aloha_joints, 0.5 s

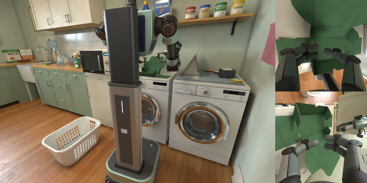R joints 28 4 96 55 -102 -56, 564 -87 1029, 16 76 -63, 13 62 78, 13, tips 0 -16 130, 12 15 131, -12 14 130. L joints 38 -7 83 13 -103 84, 641 115 986, 27 -32 -91, -28 -93 24, 12, tips 0 15 130, 12 -14 130, -12 -14 130. Torso joints 745. Base. Camera -821 -357 1195, 88 33 -35, 34 -94 -3
[0.667, -0.114, 1.440, 0.225, -1.797, 1.461, 0.10, 0.000, 0.015, 0.130, 0.012, -0.014, 0.130, -0.012, -0.014, 0.130, 0.488, 0.076, 1.673, 0.966, -1.782, -0.981, 0.11, 0.000, -0.016, 0.130, 0.012, 0.015, 0.131, -0.012, 0.014, 0.130, 0.745, 0.000, 0.000, 0.000]

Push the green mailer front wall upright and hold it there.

[0.672, -0.114, 1.428, 0.224, -1.792, 1.460, 0.10, 0.000, 0.015, 0.130, 0.012, -0.015, 0.130, -0.012, -0.015, 0.130, 0.493, 0.075, 1.663, 0.966, -1.779, -0.985, 0.11, 0.000, -0.016, 0.129, 0.012, 0.015, 0.131, -0.012, 0.015, 0.130, 0.745, -0.021, -0.022, -0.003]
